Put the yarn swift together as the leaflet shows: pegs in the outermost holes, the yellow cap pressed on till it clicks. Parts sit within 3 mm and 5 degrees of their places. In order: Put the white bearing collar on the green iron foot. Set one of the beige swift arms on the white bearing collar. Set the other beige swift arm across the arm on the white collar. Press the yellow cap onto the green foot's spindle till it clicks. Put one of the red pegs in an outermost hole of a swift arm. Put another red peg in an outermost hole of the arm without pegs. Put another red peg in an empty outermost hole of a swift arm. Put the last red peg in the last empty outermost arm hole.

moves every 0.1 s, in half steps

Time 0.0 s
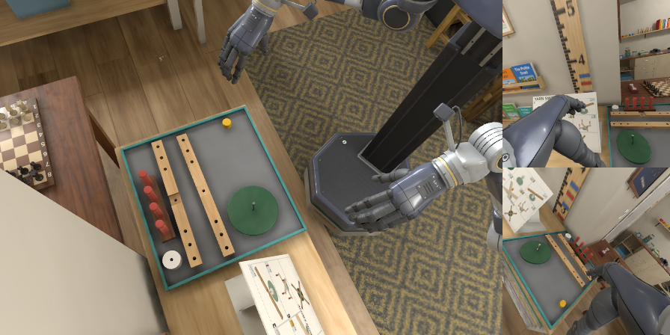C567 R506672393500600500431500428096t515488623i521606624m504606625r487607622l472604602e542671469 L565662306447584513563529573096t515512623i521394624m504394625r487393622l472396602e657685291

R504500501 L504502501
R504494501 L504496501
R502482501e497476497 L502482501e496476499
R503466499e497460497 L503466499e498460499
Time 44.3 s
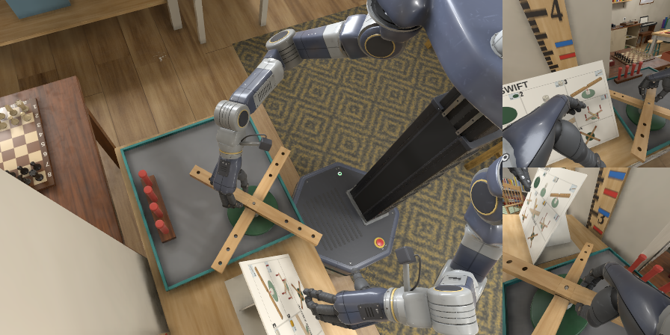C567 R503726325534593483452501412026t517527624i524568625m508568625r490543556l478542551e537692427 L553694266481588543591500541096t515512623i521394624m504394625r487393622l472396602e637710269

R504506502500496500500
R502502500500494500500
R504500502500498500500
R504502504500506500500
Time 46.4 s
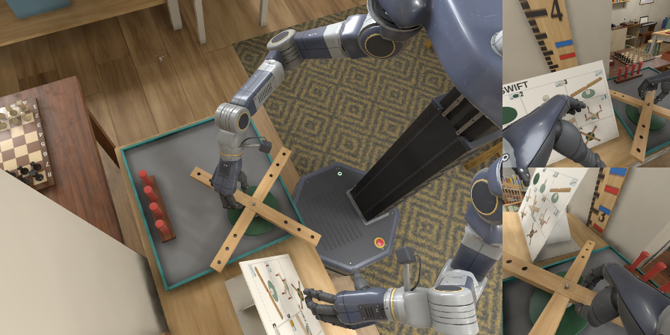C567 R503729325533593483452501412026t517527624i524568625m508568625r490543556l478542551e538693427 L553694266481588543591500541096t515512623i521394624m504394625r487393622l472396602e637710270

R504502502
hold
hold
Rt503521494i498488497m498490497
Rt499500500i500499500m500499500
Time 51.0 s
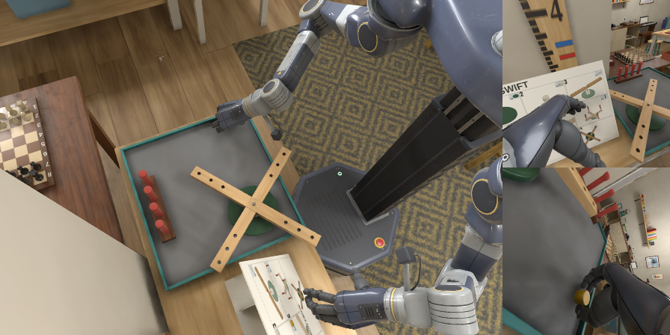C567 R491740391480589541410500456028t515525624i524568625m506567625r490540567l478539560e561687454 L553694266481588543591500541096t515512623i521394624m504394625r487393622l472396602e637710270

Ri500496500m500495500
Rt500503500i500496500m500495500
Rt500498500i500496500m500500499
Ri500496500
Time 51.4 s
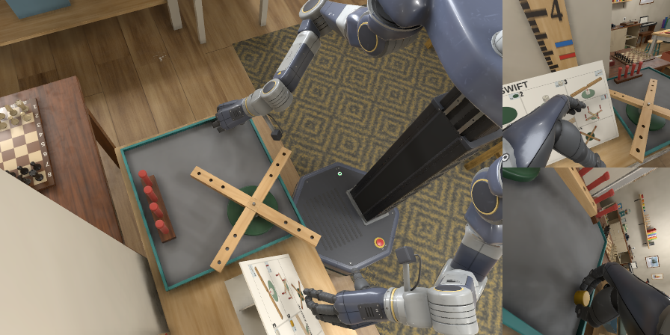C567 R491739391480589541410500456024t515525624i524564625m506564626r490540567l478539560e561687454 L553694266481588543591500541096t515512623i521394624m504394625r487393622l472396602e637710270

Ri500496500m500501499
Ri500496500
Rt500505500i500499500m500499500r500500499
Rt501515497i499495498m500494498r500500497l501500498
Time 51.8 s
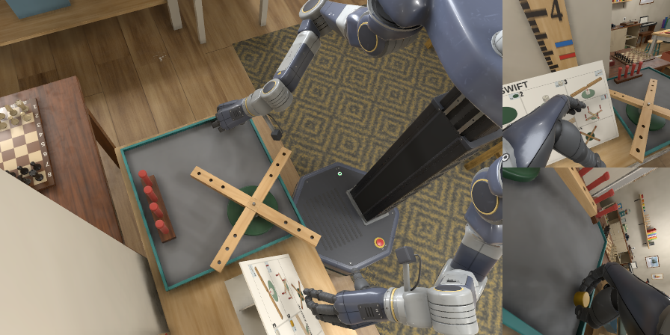C567 R491739391480589541410500456024t515524624i524562626m506564625r490540566l478539560e561687454 L553694266481588543591500541096t515512623i521394624m504394625r487393622l472396602e637710270

R502500502t501518496i499494498m500493498l501500497
R502488502t502517495i499492497m500493497r500500497
R504474500t502519494i498490496m499491496r500500497l501500497
R510458481500498500500t502522493i498488496m499489496r500500497e454494484
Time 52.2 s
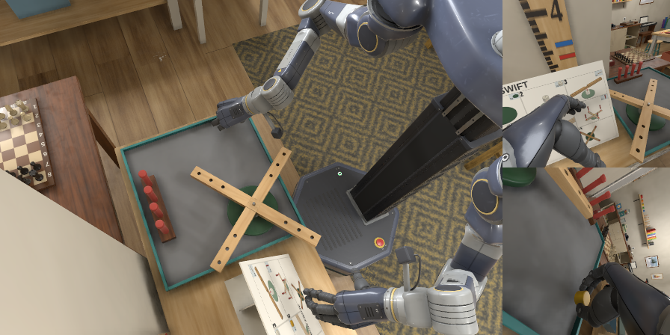C567 R491735390480589541410500456021t515527624i524561625m506563624r490540562l479539556e561687455 L553694266481588543591500541096t515512623i521394624m504394625r487393622l472396602e637710270

R517444458500494500500r500500497l501500498
R525442436502486500500t502523493i498487496m500489496r500500497l500500498
R529446419502476500500l500500498
R533452411500472500500r500501497l500500498
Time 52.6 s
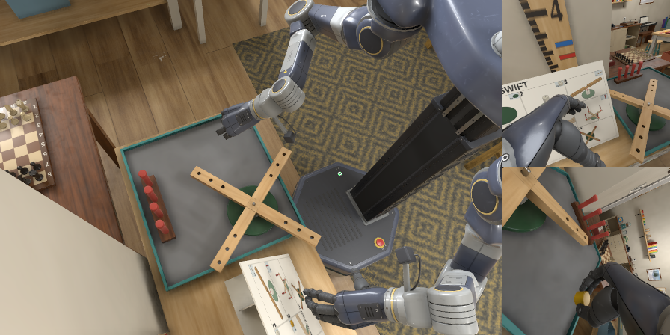C567 R496722374474589538417500444020t515527624i524561625m506563625r490540559l479539554e550686449 L553694266481588543591500541096t515512623i521394624m504394625r487393622l472396602e637710269

R535458409500470500500e423494438
R534464407500470500500l500501498e424492430
R534470403500470500500e427492422
R536478401500470500500r499501499e435492417
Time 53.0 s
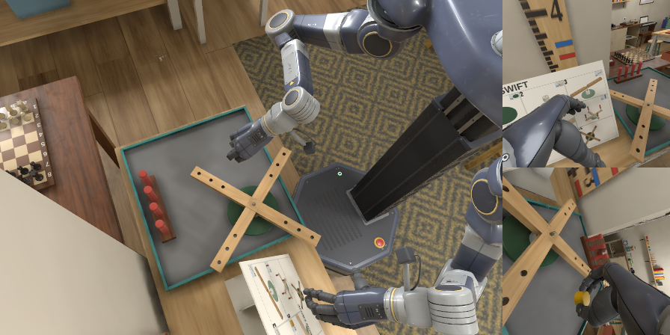C567 R502715355468589532430500429020t515527624i524561625m507563625r490541557l479540552e536685436 L553694266481588543591500541096t515512623i521394624m504394625r487393622l472396602e637710269

R536484399500470500500e443494416
R536492399498470500500l500501499e453494416
R536502401498470500500r500501499e463492417
R532512407500478502500t504527491i498487495m499488495e473496418
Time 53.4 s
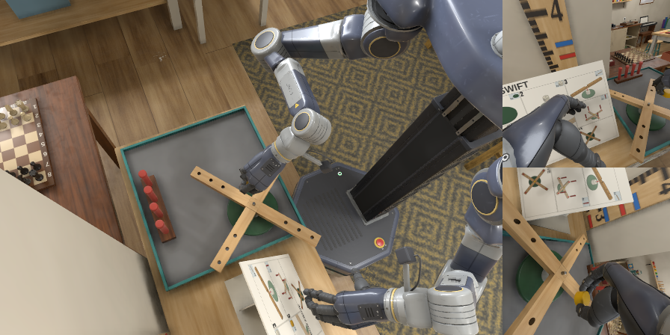C567 R510713330461589523450500414020t515527624i524561625m507563625r490542556l478541551e526684418 L553694266481588543591500541096t515512623i521394624m504394625r487393622l472396602e637710269

R529520419500486502500t504531489i497485494m499486494r500502499l500501500e484502423
R522524448498494500500t505534487i497483493m499485493e494506450
R510524477
R506516496t504530489i498485494m499486494
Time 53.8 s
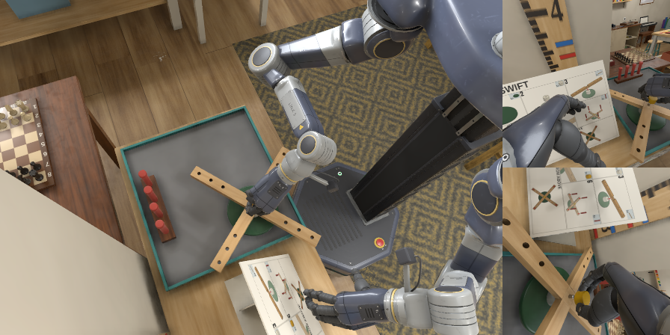C567 R513718320460589522453500412020t515527624i524561625m506563625r490543556l478542551e524685407 L553694266481588543591500541096t515512623i521394624m504394625r487393622l472396602e637710269

Rt503523492i498488495m499489495
Ri498488496
R502502502
Rm500490496
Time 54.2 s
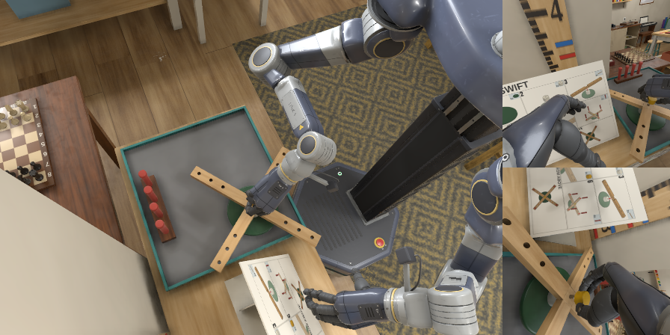C567 R513718320460589521453500412020t516527624i524561625m505563624r490543556l478542551e524685407 L553694266481588543591500541096t515512623i521394624m504394625r487393622l472396602e637710269

R502506502498500498500
R502508502498500496500
R502508502498500496500
R502508500
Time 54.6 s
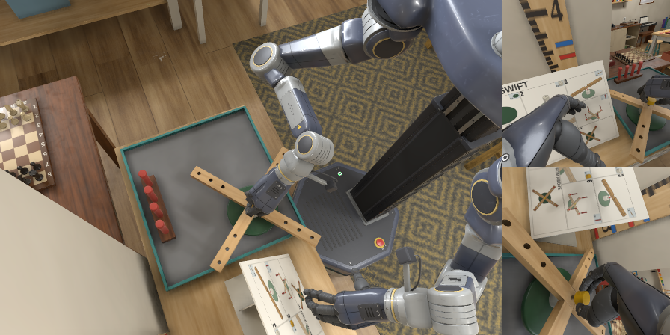C567 R513719319462590520453499412020t516527624i524561625m506563625r490543556l478542551e525686408 L553694266481588543591500541096t515512623i521394624m504394625r487393622l472396602e637710269

R502510500498500498500
R504510502
R502508502
hold
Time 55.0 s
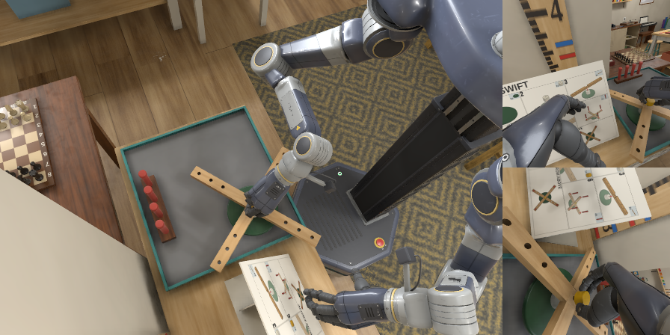C567 R513721319463591519453499412020t516527624i524561625m506563625r490543556l478542551e526687409 L553694266481588543591500541096t515512623i521394624m504394625r487393622l472396602e637710269

hold
R506502501
hold
R504504504
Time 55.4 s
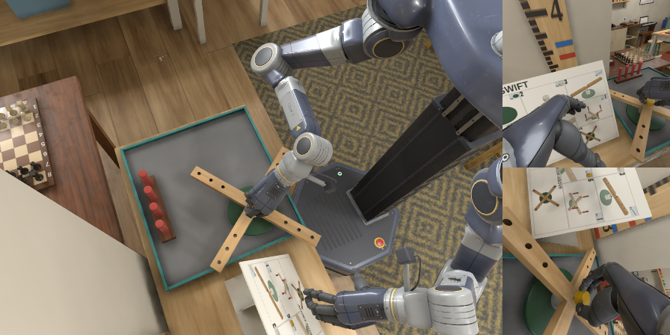C567 R513721319463591519453499412020t516527624i524561625m506563625r490543556l478542551e526687409 L553694266481588543591500541096t515512623i521394624m504394625r487393622l472396602e637710269

hold
R502502504t501523492
R502504502
R504506502
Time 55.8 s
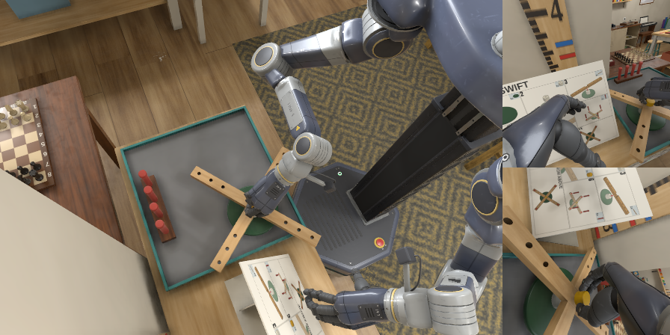C567 R513722319463591519453499412020t515527624i524561625m506563625r490543556l478542551e526687409 L553694266481588543591500541096t515512623i521394624m504394625r487393622l472396602e637710269

R504506502
R504506502
hold
R502504502
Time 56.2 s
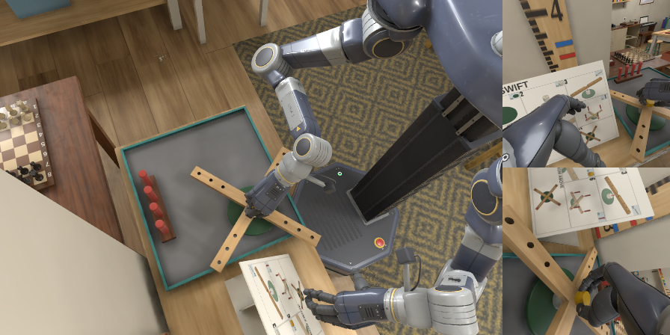C567 R513722319463591519453499412020t515527624i524560625m506563625r490543556l478542551e527688409 L553694266481588543591500541096t515512623i521394624m504394625r487393622l472396602e637710269

hold
hold
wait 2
R504506502
R504510502
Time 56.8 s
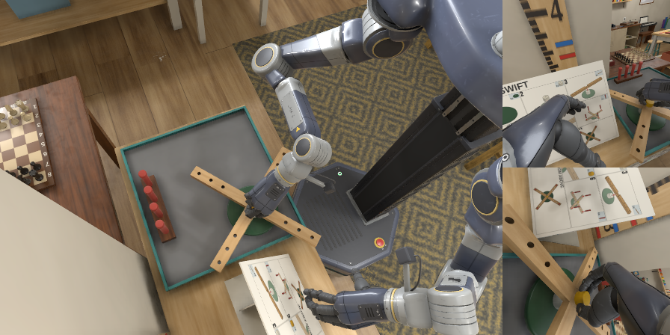C567 R513723319463591519453499412020t515527624i524560625m506563625r490543556l478542551e527688409 L553694266481588543591500541096t515512623i521394624m504394625r487393622l472396602e637710269

R502512502
R502514504t504527491i497486495m500488495
R502516504t505530489i497485494m500486494
R502518504t506533487i497484493m500485493
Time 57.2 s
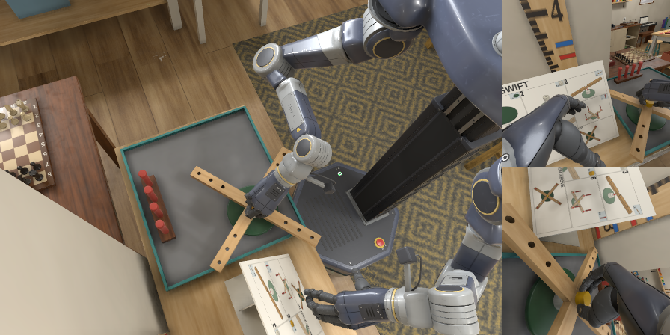C567 R513723319462591519453498412020t513527624i524559625m506563624r490543556l478542551e527688409 L554694266481588543591500541096t515512623i521394624m504394625r487393622l472396602e637710269

R502518504
hold
R504510504t507534486m499486494
R504504504
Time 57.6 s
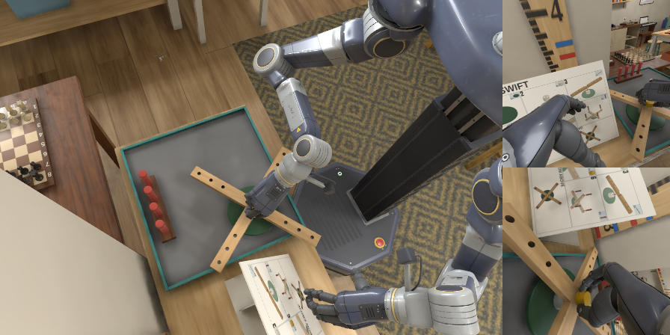C567 R513723319462591519453498412019t513527624i524559625m506563624r490543556l478542551e527689409 L554694266481588543591500541096t515512623i521394624m504394625r487393622l472396602e637710269

R504498502
R504496502
R504496502
hold
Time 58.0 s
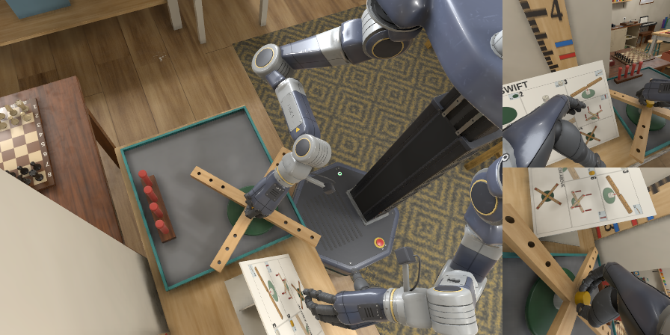C567 R513723319463591519453499412019t514527624i524560625m506563624r490543556l478542551e527688409 L553694266481588543591500541096t515512623i521394624m504394625r487393622l472396602e637710269

R504496502
hold
Rt504526491i497487495m500488495
R504498502t501509498i499496499m500496499
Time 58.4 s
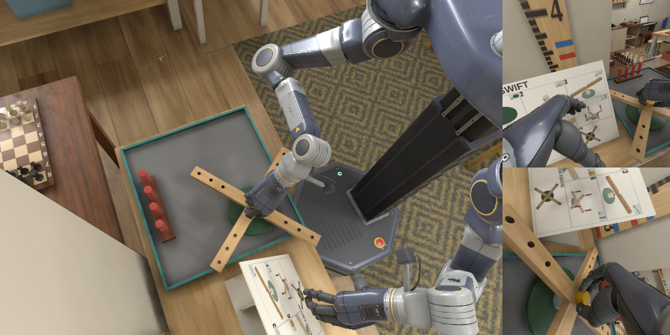C567 R513723319463591519453499412020t515527624i524560625m506563625r490543556l478542551e527688409 L553694266481588543591500541096t515512623i521394624m504394625r487393622l472396602e637710269

R504500502t500499500i500501500m500501500
Rt500498500i500502500m500502500
Rt500497500i500503500m500503500
Rt500497500i500504500m500504500
Rt500494500i500510500m500508500r500498504l501498502
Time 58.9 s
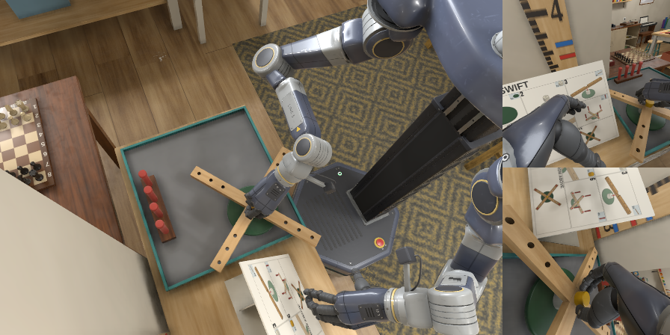C567 R513723319462591519453499412026t515524624i524563625m506566625r490543556l478542551e527688409 L554694266481588543591500541096t515512623i521394624m504394625r487393622l472396602e637710269

Rt500496500m500506500r500499503l500499503
Rt500498500r500498507l501498506
Rr500500504l500499503
R504490502r500500504l501498503e489486493
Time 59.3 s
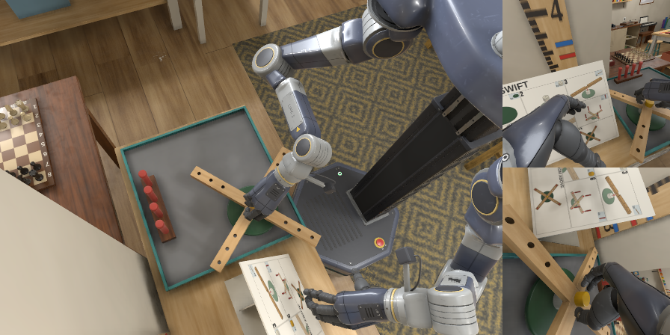C567 R513723319463591519453499412038t515520624i524572625m506573625r490541562l478540556e527688409 L553694266481588543591500541096t515512623i521394624m504394625r487393622l472396602e637710269

R504474502t500501500r500500502l501499503e485480489
R498454504500502500500r500500502e481478490
R487442509496504498500t500504500i499496500m500496500r500499503l500500502e483476493
R465448515490514495500t501505500i499498500m500498500r500499502e491484511
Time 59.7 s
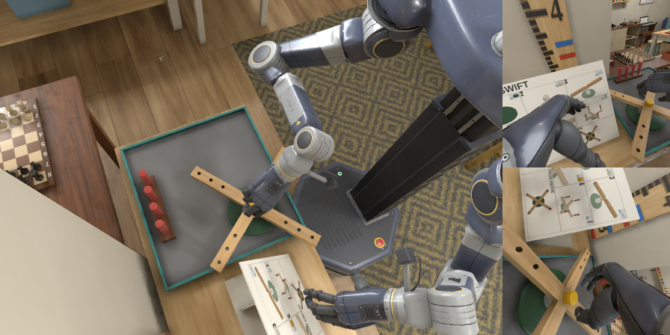C567 R512713320463591518452498413036t515521624i524572625m506572625r490541565l479539559e524684408 L553694266481588543591500541096t515512623i521394624m504394625r487393622l472396602e637710269

R448464524483524493500t501515497i499493499m500493498r500499499l500501499e502496522
R446480527479526492500t500503500i500499500m500499500r500499500l500501501e508506525
R450488526479528492500t501511497i500493498m500493498r500500498l500501499
R452492524479528492500t500494501i500502500m500502501r500500501l500500501
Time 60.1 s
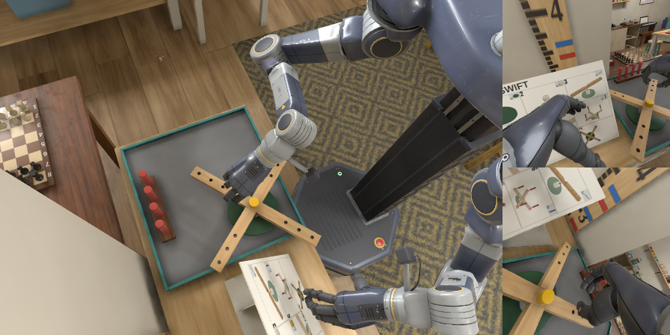C567 R500707324472595511435490425022t515530623i523567625m506567624r490540565l478539559e526685414 L553694266481588543591500541096t515512623i521394624m504394625r487393622l472396602e637710269

R452494524479528492500t500495501i500502501
R452498524479528492500
R452498524479528492500
R452498524479528492500
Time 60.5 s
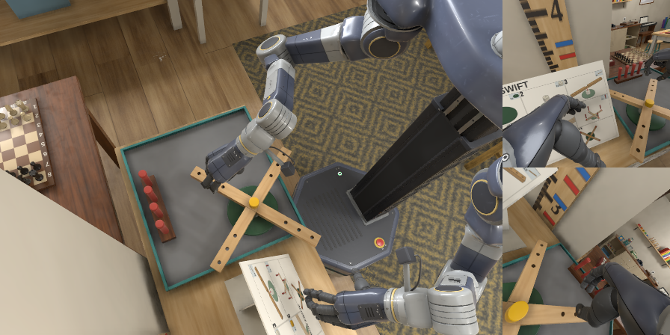C567 R489706329481598501420485443029t515526624i523569626m506569625r490540566l478539559e530689418 L553694266481588543591500541096t515512623i521394624m504394625r487393622l472396602e637710269

R452500524479528494500e504504500
R452500524479528494500
R454500524479526492500
R454502524479526492500
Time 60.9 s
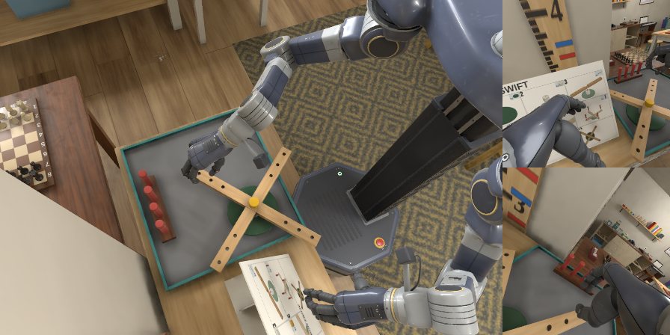C567 R478706333486598488409483463029t515525624i523569626m506569625r490540566l478539559e533692420 L553694266481588543591500541096t515512623i521394624m504394625r487393622l472396602e637710269

R454502524479528492500
R454502524479528492500
R454502524479528492500
R454502524479528492500
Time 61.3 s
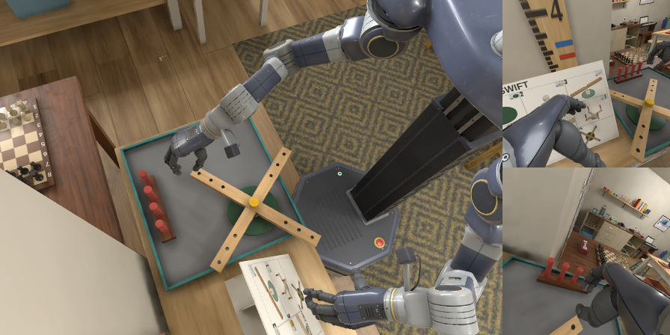C567 R466706337489596475402485487029t515525624i523569626m506569625r490540566l478539559e535694419 L553694266481588543591500541096t515512623i521394624m504394625r487393622l472396602e637710269

R454502524479528494500e485490485
R454502524479528494500
R454500526479528492500
R454500524479528492500
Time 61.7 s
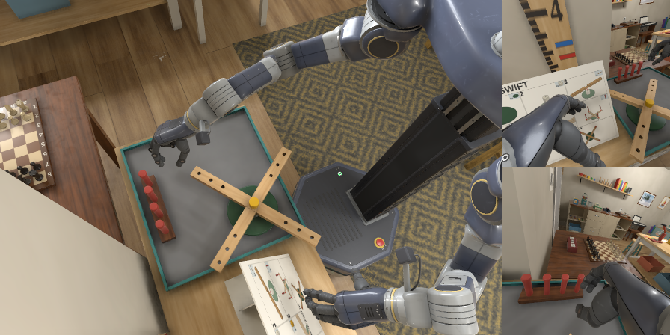C567 R455706342489592462401492510029t515525624i523569626m506569625r490540566l478539559e534694418 L553694266481588543591500541096t515512623i521394624m504394625r487393622l472396602e637710269

R450502524479526492500
R442510525483522493500
R440516523488518497500
R459522511494510499500
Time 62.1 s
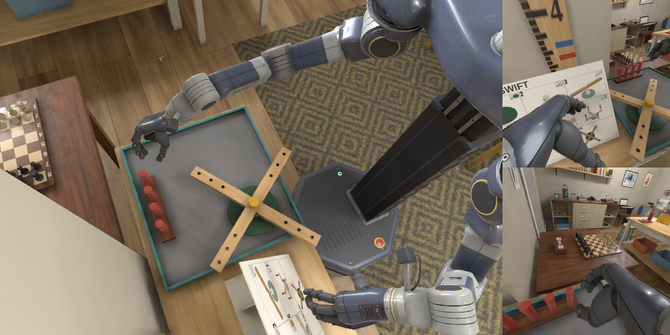C567 R442708346486587453404500528029t515525624i523569626m506569625r490540566l478539559e532693415 L553694266481588543591500541096t515512623i521394624m504394625r487393622l472396602e637710269

R482522501
R498514498
hold
hold
